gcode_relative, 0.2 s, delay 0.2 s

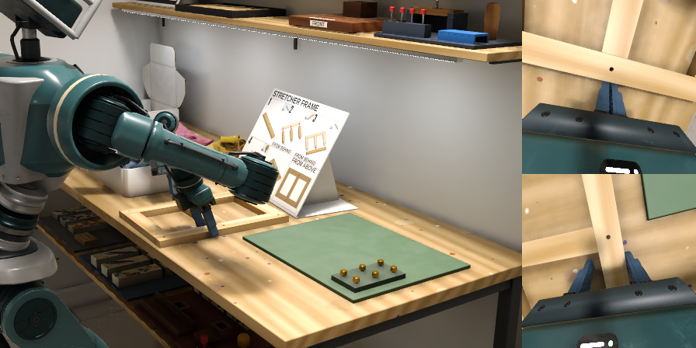R 402 -94 816, 33 -7 -94, -18 -98 1, 55. L 486 133 815, -5 -29 -96, -98 18 0, 2. Base. Camera -669 -1429 1445, 66 70 -28, 73 -68 1

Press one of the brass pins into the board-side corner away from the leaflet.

T1 G91 G1 X0.3 Y0.1 Z14.9 A0.0 B0.0 C0.0 S55.5
T2 G91 G1 X0.5 Y2.3 Z14.1 A0.0 B0.0 C0.0 S6.2
